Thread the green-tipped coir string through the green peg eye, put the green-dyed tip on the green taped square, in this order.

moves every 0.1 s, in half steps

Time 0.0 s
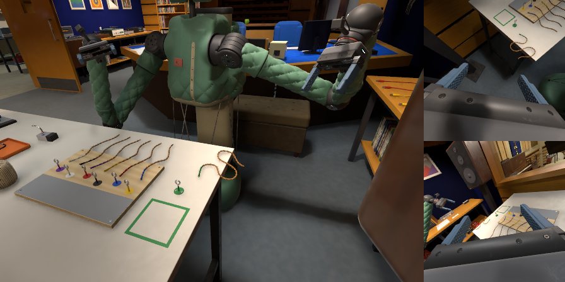C531 R398531462547507412413519455110e347642554 L577547395446573458465526590110e651590501

R500498503 L500496503500500500496
L492500503500498500500
L478508504503496500487
L457518502504492499500
L438526501507486500489
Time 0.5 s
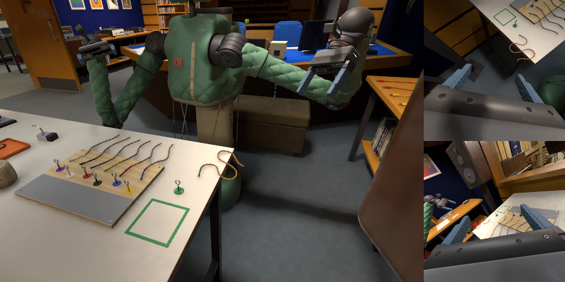C531 R398531462547508412413519455110e347642554 L571550395448574458461524589087e651590500

L421534501509482498500
L411540501510482500488
L404544502512480499500e507456470
L404546502512478499488e507448462
L400546502512478499500e507440452
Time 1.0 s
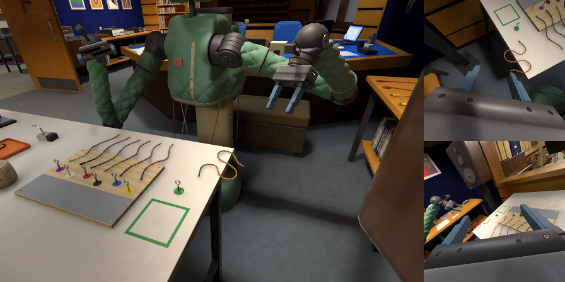C531 R398531462547508412413519455110e347642554 L548562395457579457446516583062e652581494

L402546503510480500489e501436444
L402544503510480500500
L404544502511480502488
L404544502513480500500
L402546503513478500488
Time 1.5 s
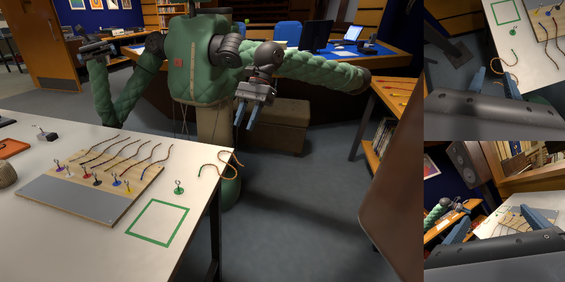C531 R398531462547508412413519455110e347642553 L522575394465584458431507572029e650563477

L402546503512478499500
L405548503512478499497
L412548503510480500500
L428548504507486500500
R501496504 L441550504506490501500
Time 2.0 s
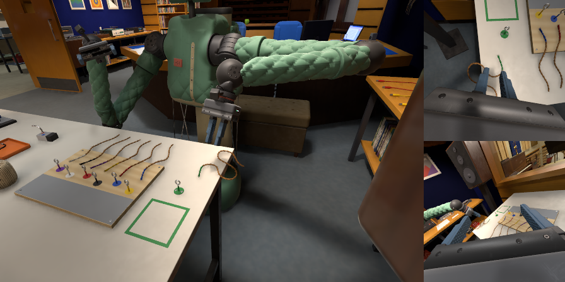C531 R398531462547508412413519455110e347642553 L501589395473588461420502560024e638536453

L448552504506492501500
L460548503503494500500
L470540503503496500500
L480526503e465466469
L487514502500498500500e472466476
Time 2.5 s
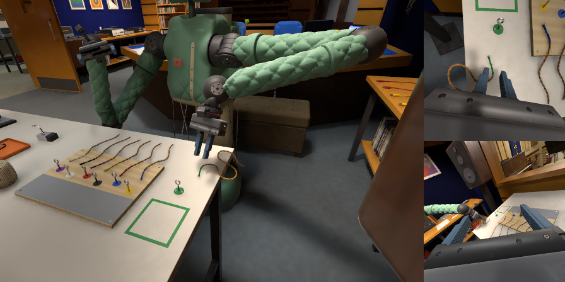C531 R398531462547508412413519455110e347642553 L492600395474589462418500557024e627524442

L492504503500498500500
hold
hold
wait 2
R498498504
L500494503
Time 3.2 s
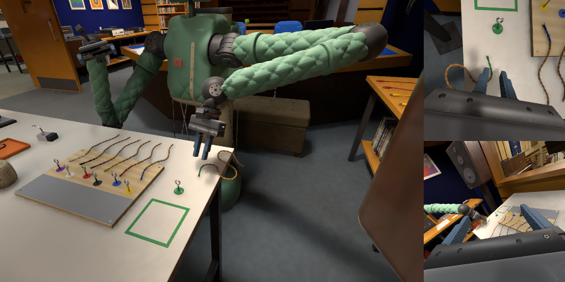C531 R398531463547508412413519455110e347642554 L491600395474589462417500556024e625522440

L501492504
hold
hold
hold
L500510503500498500496
L502522503
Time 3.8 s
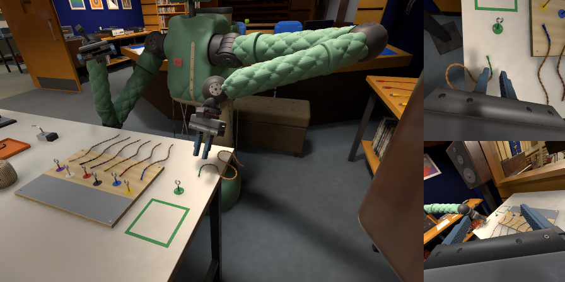C531 R398531463547508412413519455110e347642554 L492601395474589462417500556024e626522440

L505530504
L504532502e483490488
L502526503499498498500e481480484
L500518503e481478484
L500512503e489486488
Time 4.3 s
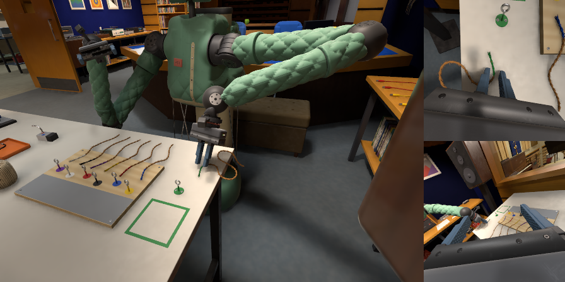C531 R398531462547508412413519455110e347642553 L492608395476589462416500555020e624520439

L500508503e490492490
Le491494492
L500500503
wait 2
L500498503500500500480
hold
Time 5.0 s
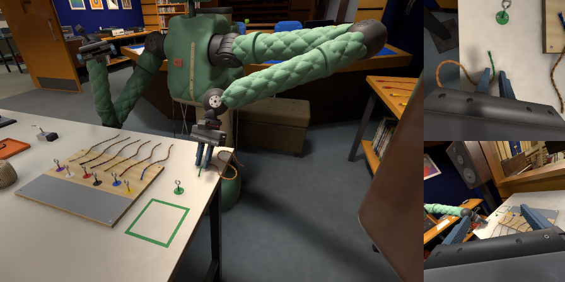C531 R398531463547508412413519455110e347642553 L492610395476589461416501554020e623520438

hold
hold
hold
hold
L494494499
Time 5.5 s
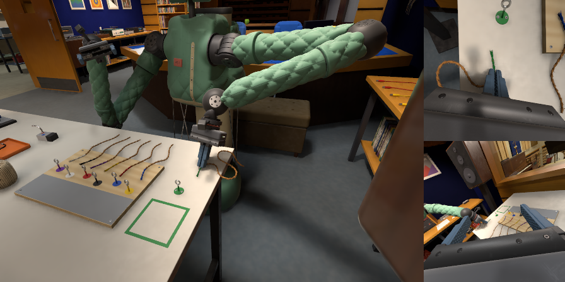C531 R398531463547508412413519455110e347642553 L492610395475589462416500555003e623520438

L482488499
L465486496
L451486494
L450482490
L462472486498498501500
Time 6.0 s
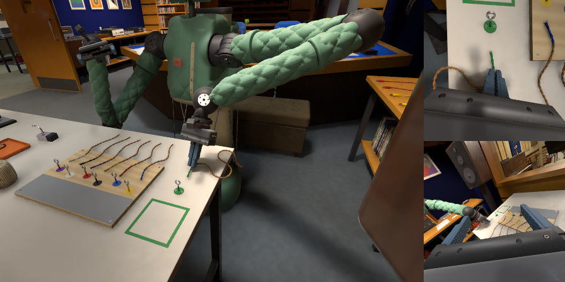C531 R398531462547508412413519455110e347642553 L483607393476589461416501554003e613511431

L479462486
L494458485497498502500
L499466486497498502500
L499480488498498501500
R498498501 L496490491
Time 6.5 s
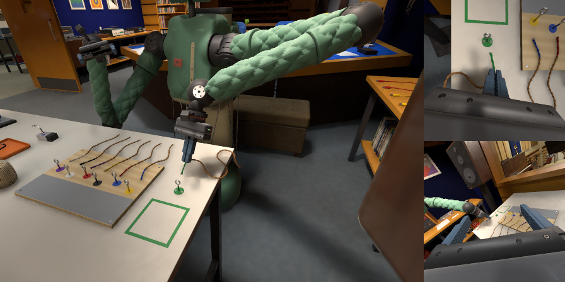C531 R398531463547508412413519455110e347642553 L481600389475588460415500553003e611508431

L495494494
L498496497
hold
L500498500
hold
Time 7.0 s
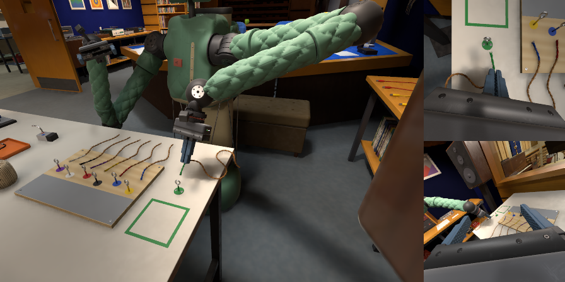C531 R398531462547508412413519455110e347642553 L480600388475588460415500553003e610507431

hold
L500496503
hold
L499494496
L498494484
L498492477
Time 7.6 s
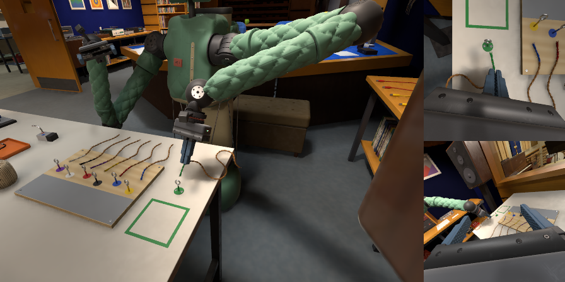C531 R398531462547508412413519455110e347642553 L480600386475588460415500553003e610507430

L496494475
L496494478
L496498478
L496500481500498500500
L496500485500494500500
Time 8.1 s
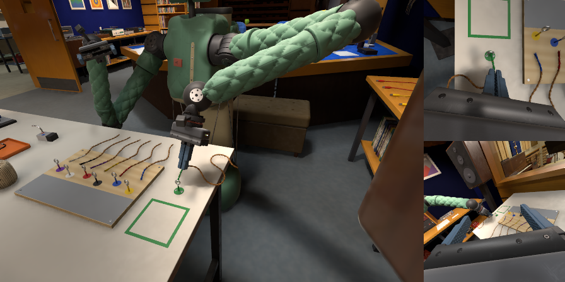C531 R398531462547508412413519455110e347642553 L479599380475588460415500553003e607505429

L495500486500488500500
L492500483500478500500
L490502483499470498500
L488502481499466498500
L490502483500470500500e444470475
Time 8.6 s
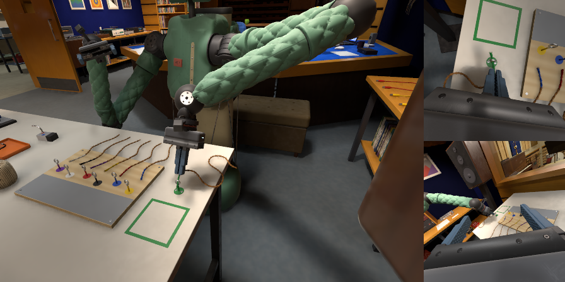C531 R398531462547508412413519455110e347642553 L477601375484588456406501534003e599502424

L493500488498476501500e448468481
L497496492497482500500e459474485
L499498496499488498500e470488487
hold
hold
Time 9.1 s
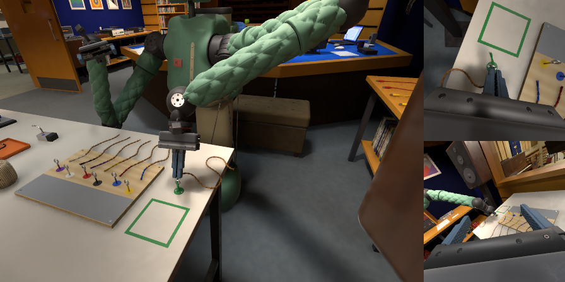C531 R398531462547508412413519455110e347642553 L476602372491588453402501520003e592497422

hold
L500496503500500500536
hold
hold
hold
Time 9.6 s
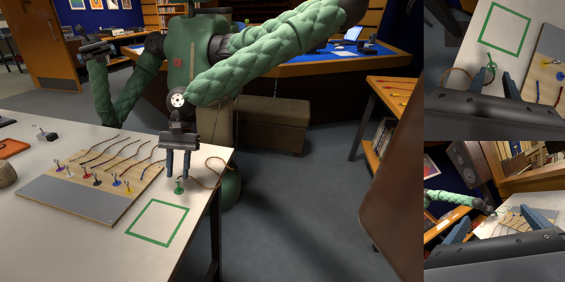C531 R398531462547508412413519455110e347642553 L476601372491588454402501520039e592497422

L498496501500498500500
L500498493501492502500
L502500483503486500500
L507502472504478499500
L508502467504474499500
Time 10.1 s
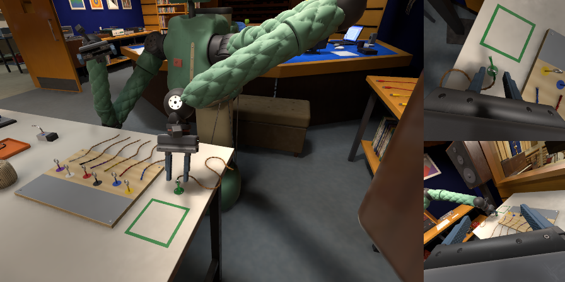C531 R398531462547508412413519455110e347642553 L477602368495589455401500511039e589496421

L506502471503476500500
L504502479503480500500
L503500488503486500500e470494487
L501498492500492500500e470486490
L500496497e475488494
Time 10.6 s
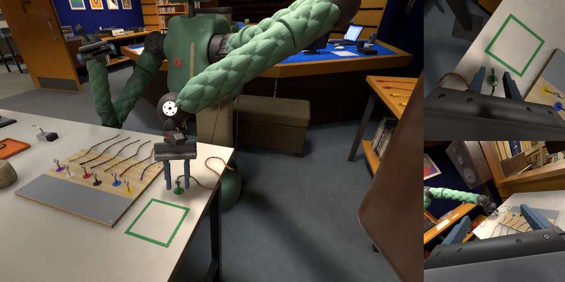C531 R398531462547508412413519455110e347641553 L478603362502590457400499495039e584494419

hold
hold
hold
L500496503500500500461
hold
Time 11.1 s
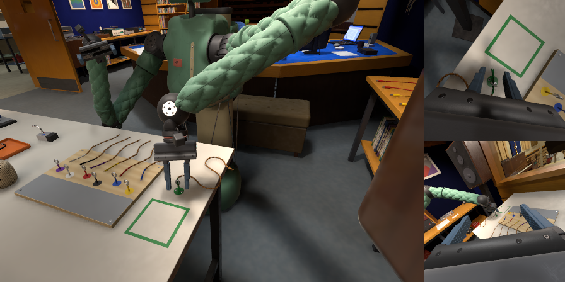C531 R398531462547508412413519455110e347642553 L478603362502590456400500495029e584493419

hold
hold
hold
hold
L500496500
L496496485499498498500
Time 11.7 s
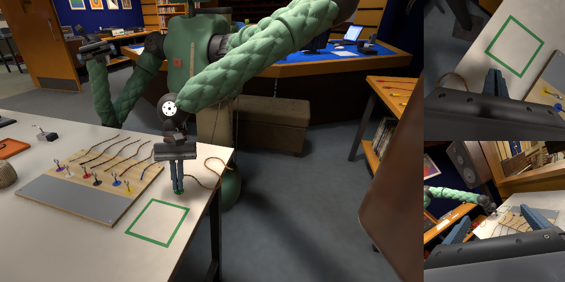C531 R398531462547508412413519455110e347642553 L478603362502590456400500495004e584493419

L492496469497496500500
L486498451494494499500
L482498439494494499500
L479496431494490499500
L473496427496486501500
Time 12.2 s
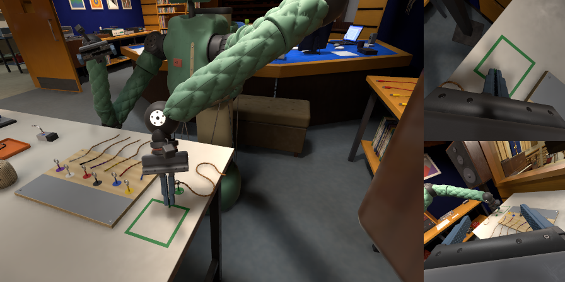C531 R398531462547508412413519455110e347642553 L474604347506588454401500488004e575493415

L472496426497486500500e427514469
L471496424497486500500e427518469
L474498425494486499500e426520471
L474498432494486499500e426520475
L478498444497488500500
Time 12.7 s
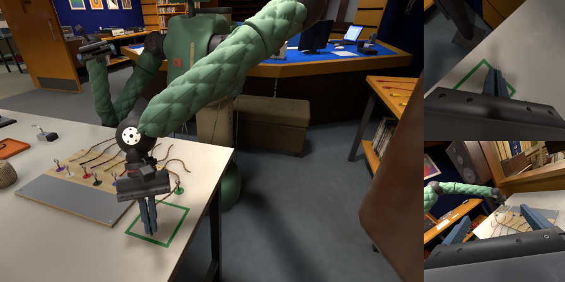C531 R398531462547508412413519455110e347642553 L467604327512587453403500475004e559495410

L486498461497488500500
L498498494498484501500
L510504527500478500500
L521506554501474502500
L525508564503472500500
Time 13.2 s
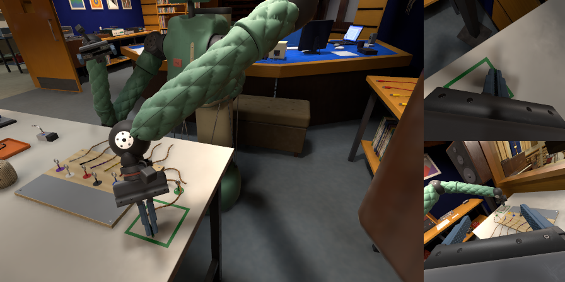C531 R398531462547508412413519455110e347642553 L468606331519587455409499459004e554495409

L522510556503478500500e499508496
L514508542502484499500e495512494
L508508524
L504508515
L502504509
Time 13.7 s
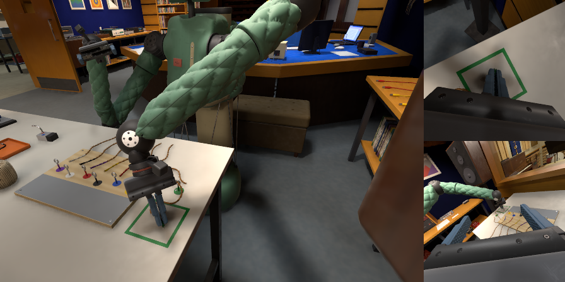C531 R398531462547508412413519455110e347642553 L471609338524588459413500450004e556495409

hold
hold
hold
L500496503500500500518
hold
hold
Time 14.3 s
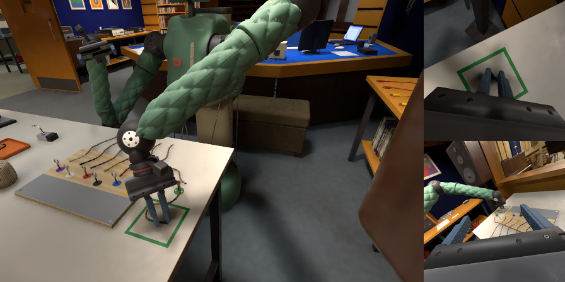C531 R398531462547508412413519455110e347641553 L471609338524588459413500450022e556495409

hold
hold
hold
L500486503
L501472504
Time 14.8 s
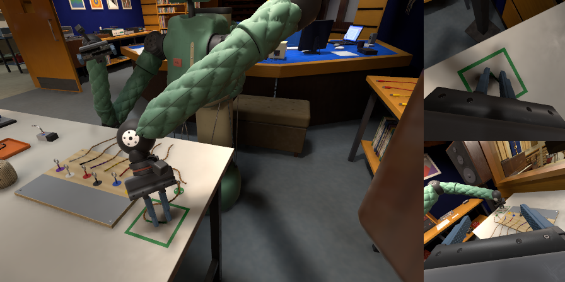C531 R398531462547508412413519455110e347641553 L471608338524588459413500450022e556495409

L502450509500500500503
L504428515
L509414528500500500523
L513408545e532468523
L516416555500500500516e535472524
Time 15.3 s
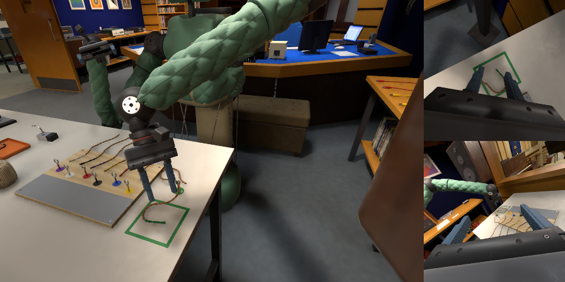C531 R398531463547508412413519455110e347642553 L473589345523588459413500450055e563486414

L516424555e531474522
L512440546500500500507e519480516
L509456536e510488510
L506470525e504494505
L505480516e494498499
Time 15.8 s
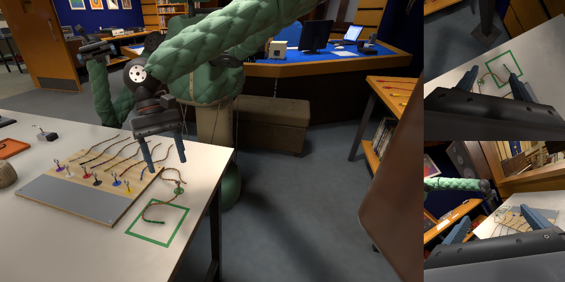C531 R398531462547508412413519455110e347642553 L476578355523588458413499451068e572480420

L502486509e490500497
Le488502494
L500494503499500498503
hold
hold
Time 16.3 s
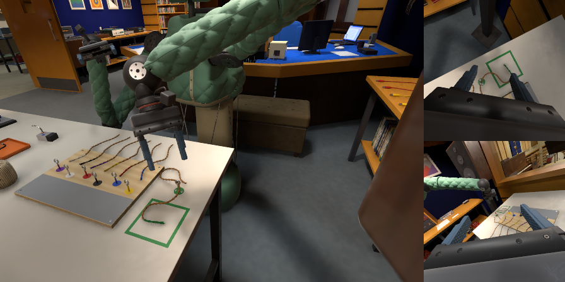C531 R398531462547508412413519455110e347642553 L476577355524588458413500450071e573479421

hold
hold
hold
hold
hold
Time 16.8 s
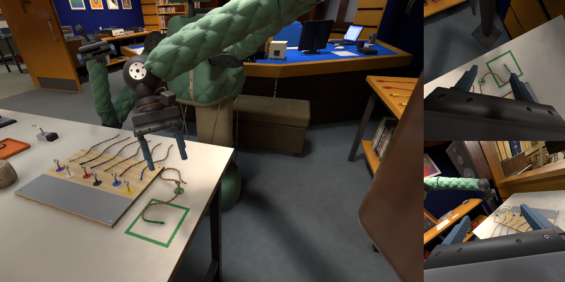C531 R398531462547508412413519455110e347642553 L476577355524588458413500450071e573479421

hold
hold
hold
hold
hold
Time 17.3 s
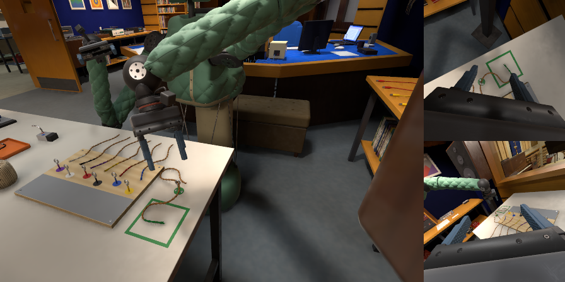C531 R398531462547508412413519455110e347642553 L476577355524588458413500450071e573479421

done
